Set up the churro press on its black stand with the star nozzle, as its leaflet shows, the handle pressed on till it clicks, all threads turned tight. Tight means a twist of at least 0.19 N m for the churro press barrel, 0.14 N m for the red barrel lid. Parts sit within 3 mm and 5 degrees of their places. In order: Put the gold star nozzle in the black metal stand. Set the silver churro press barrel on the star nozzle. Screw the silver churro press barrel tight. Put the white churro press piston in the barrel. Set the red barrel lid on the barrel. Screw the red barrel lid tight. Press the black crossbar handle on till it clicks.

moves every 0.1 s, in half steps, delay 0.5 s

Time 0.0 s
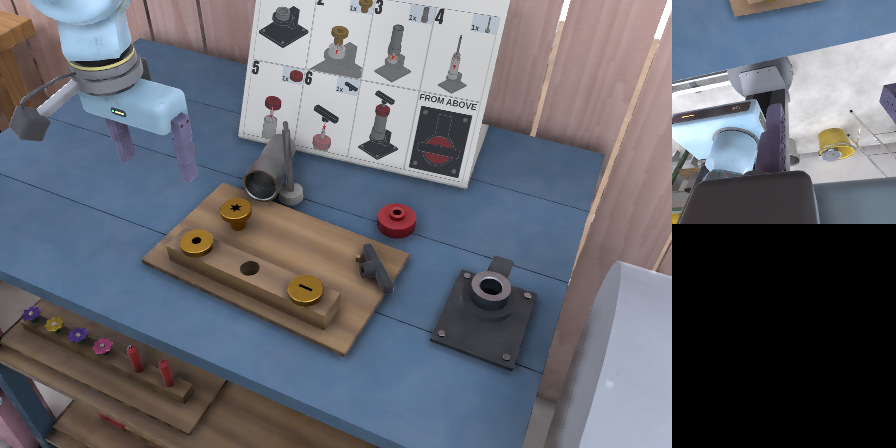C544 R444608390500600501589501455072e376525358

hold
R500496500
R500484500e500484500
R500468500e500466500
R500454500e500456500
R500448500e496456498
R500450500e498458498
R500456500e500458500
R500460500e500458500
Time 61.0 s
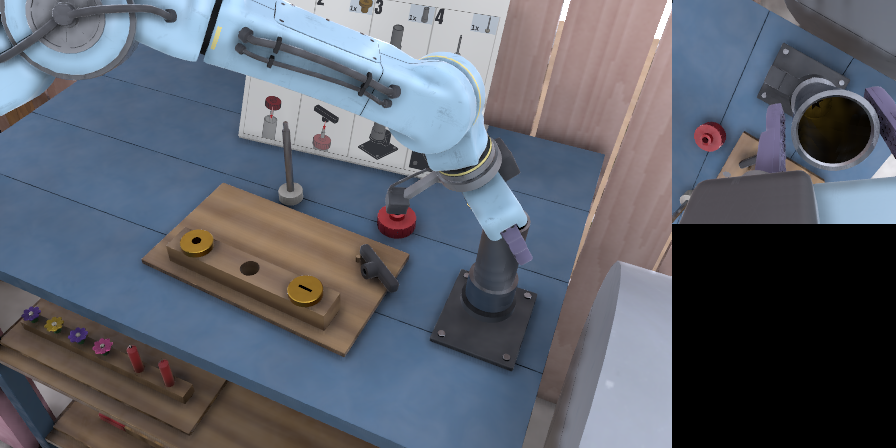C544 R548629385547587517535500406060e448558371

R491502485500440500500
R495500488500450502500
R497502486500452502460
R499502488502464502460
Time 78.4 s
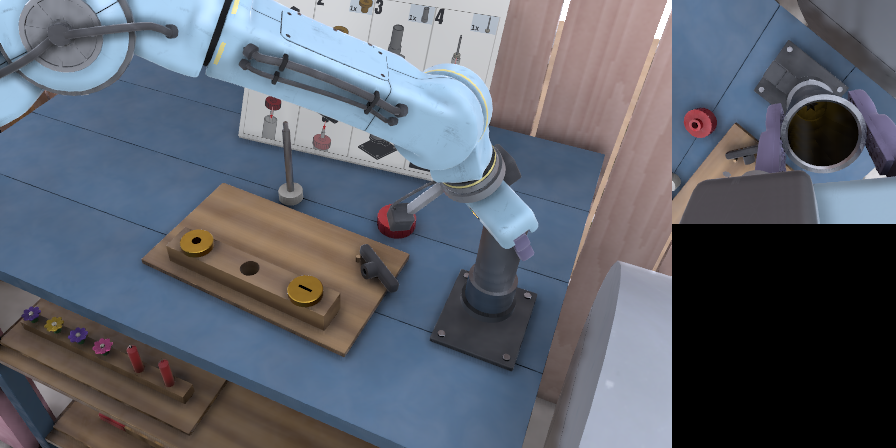C544 R549630384546587518536500407048e449558368

R508498497496530498500
hold
hold
R502498504496502498511
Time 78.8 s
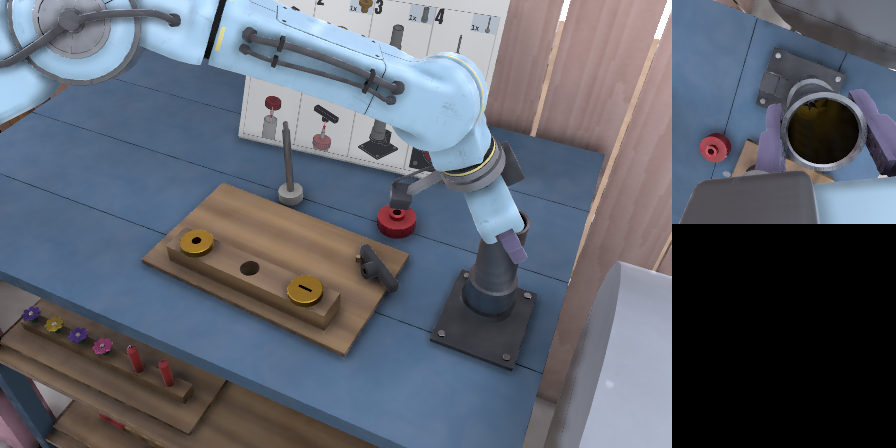C544 R551630383549587497493501400048e448568381

R503498508
R503498508
hold
R500500498500502500500
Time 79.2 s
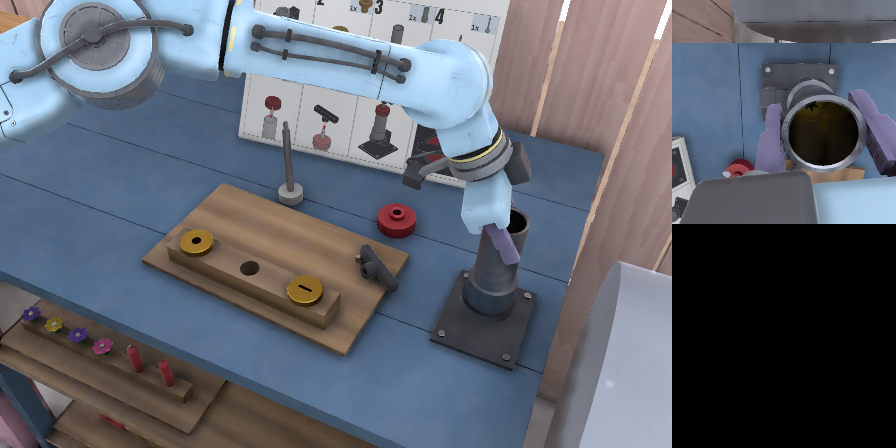C544 R553629382548587488474501403048e448572382

hold
hold
hold
R500484500
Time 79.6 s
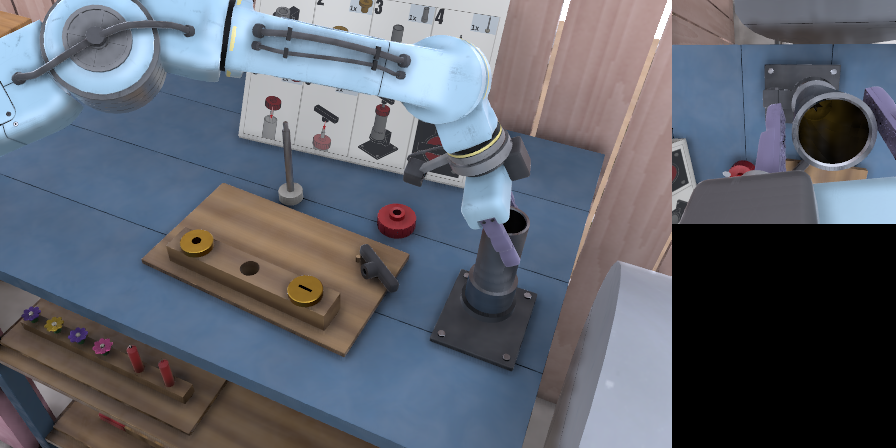C544 R553629384548587487474500403059e448573383

R500464500
R498438500500498500500
R491426507500492504464
R464444531501466514500
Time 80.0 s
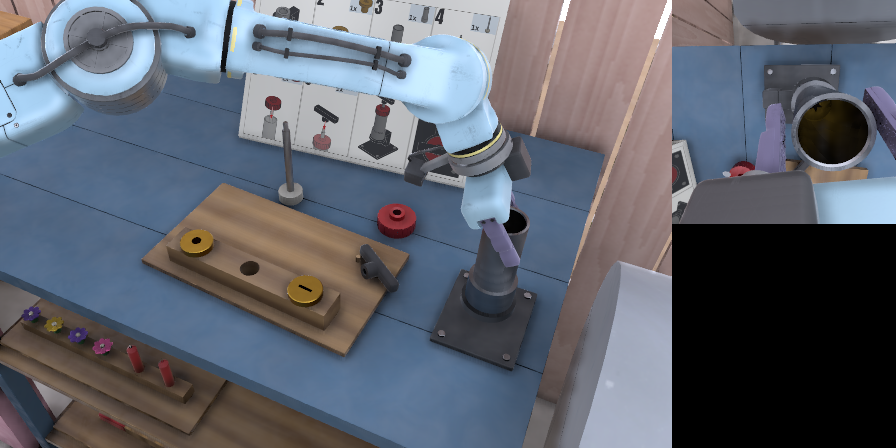C544 R553629383548587486473500404059e448573383

R431474559502436526500e468428506
R410496574500420532500
R404508577496412534500
R404514575488412533500
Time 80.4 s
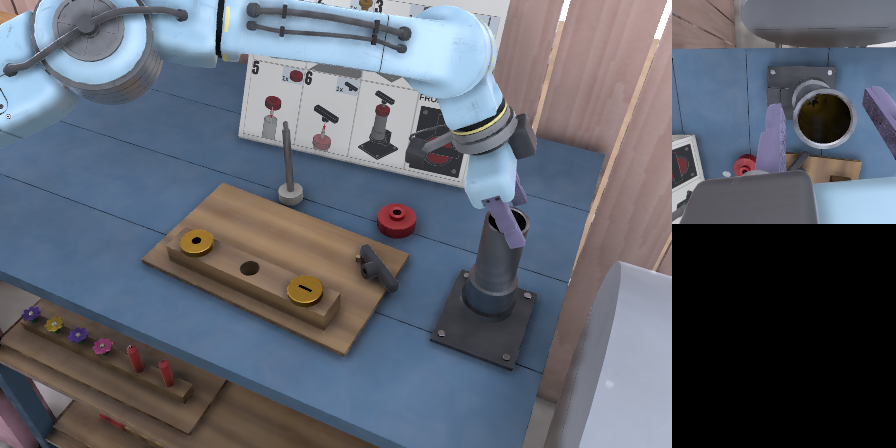C544 R553620384548587487475500403059e448570382

R402514575484410533500
R405514571478412528500
R405516567474410524500
R407520567468410520500
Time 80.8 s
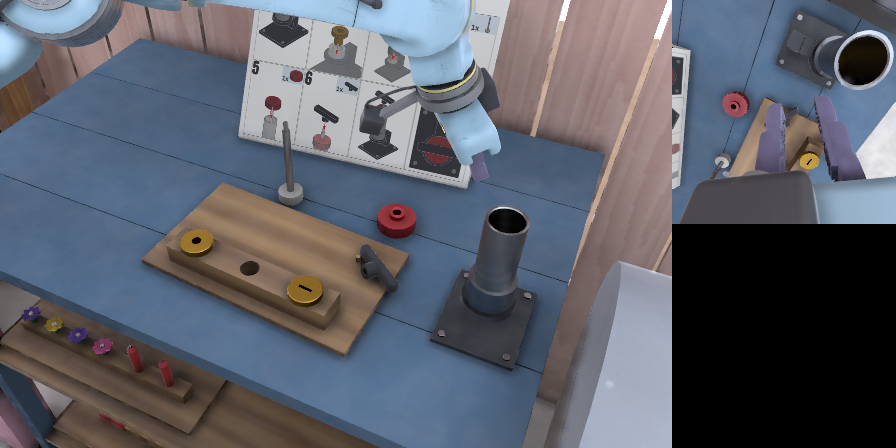C544 R538615396532594507523499403023e442556382

R409520568467410516500
R411520566465412509500
R415522564466412503500e433492571
R417522566466412496500
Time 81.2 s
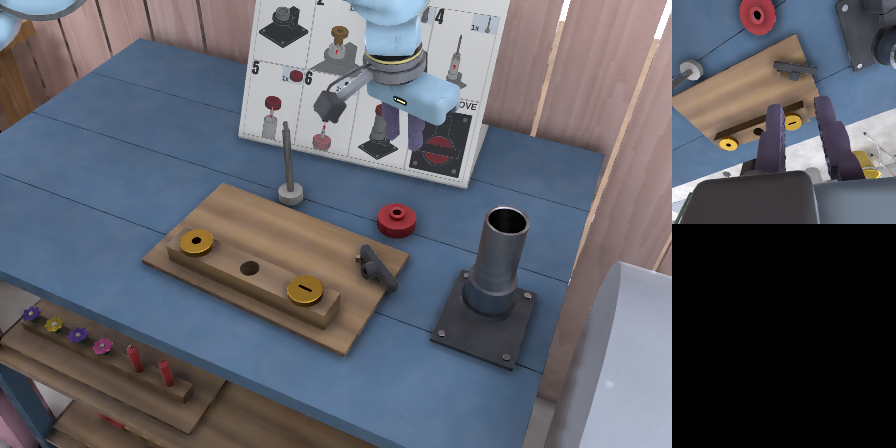C544 R517617412506600506578499438023e438551386

R419522568467412492500
R423520567469414486500
R433518561475424484500
R448514546483442487500
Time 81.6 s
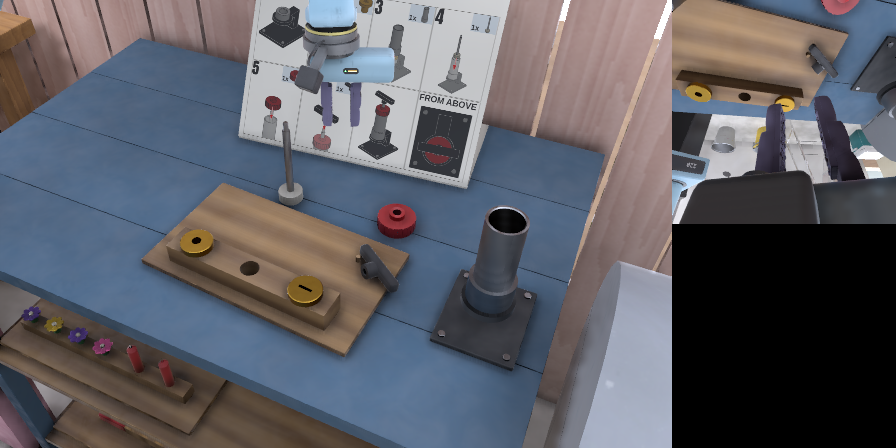C544 R495622428502598479600500509023e425550401

R468510530491464491500
R487504513496484496500
R496500504498496498500
hold
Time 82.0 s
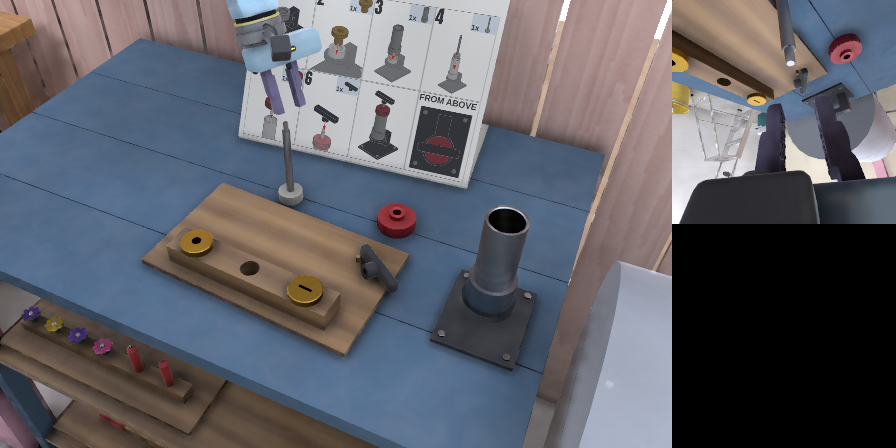C544 R480627441526591467579500562023e411547411

hold
R506508496
R513518493
R517530487
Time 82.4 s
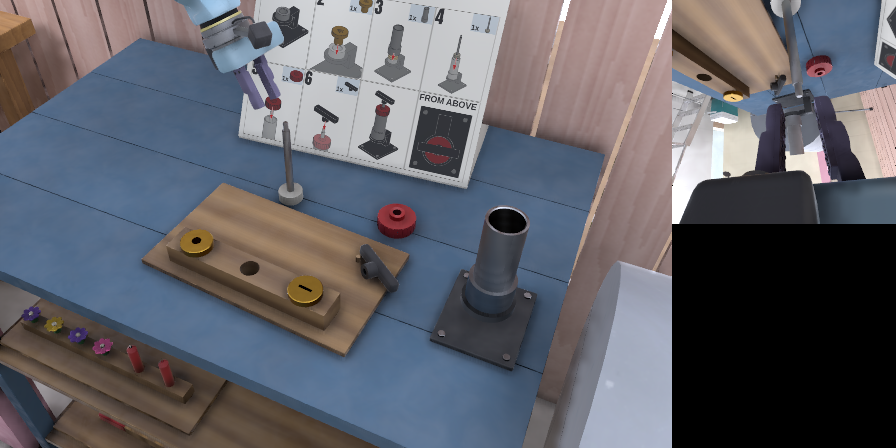C544 R474628446539587469562500578023e401544416

R519538485
R521544484
R519542485
R515532489
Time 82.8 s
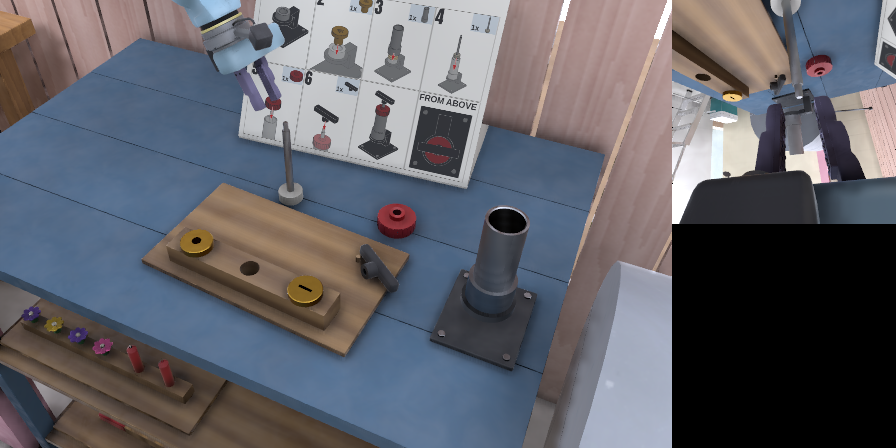C544 R475629445539586468562501578023e401545416

R511524493502500500476
R508512499
R508506503500500500500
hold
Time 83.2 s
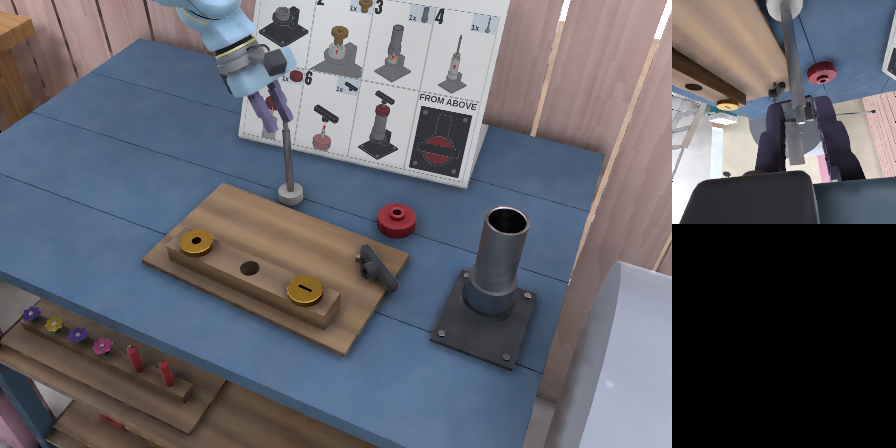C544 R480638442539586468562501578023e405549417

hold
hold
hold
hold
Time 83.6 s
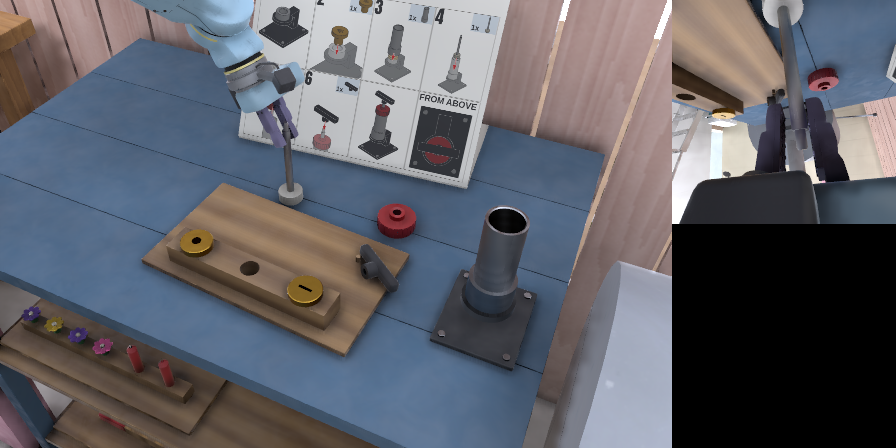C544 R482642441539587469563500578012e408552417

R500484500
R504464496
R521438482500496500500
R539420463500494500500
R558416442500492500500
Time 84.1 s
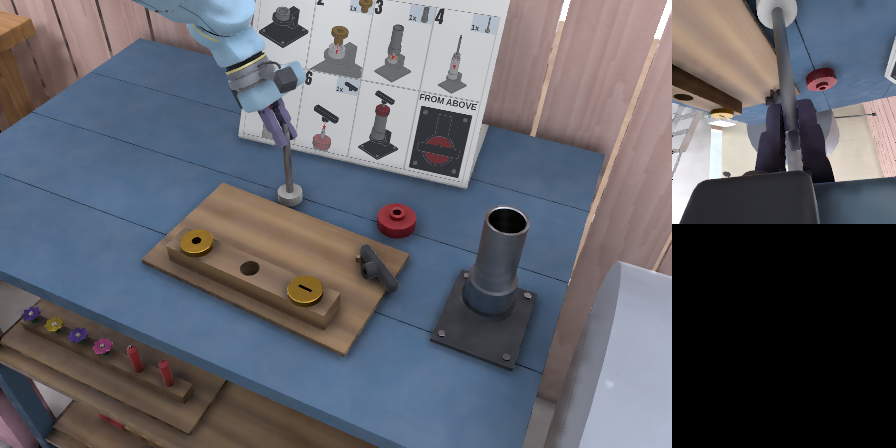C544 R482642442539587469562500578010e408553417

R569420433500490500500e524458448
R573424429500490500500
R573424429500488498500
R574424427500488498500
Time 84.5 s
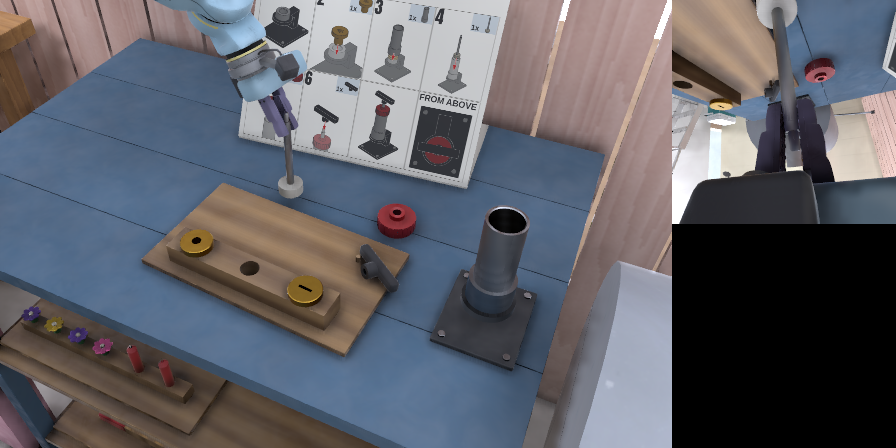C544 R485633439540587469561500579010e409545412

R574422427500488500500
R571424429500490500500
R576424427500490500500
R576432427500488500500
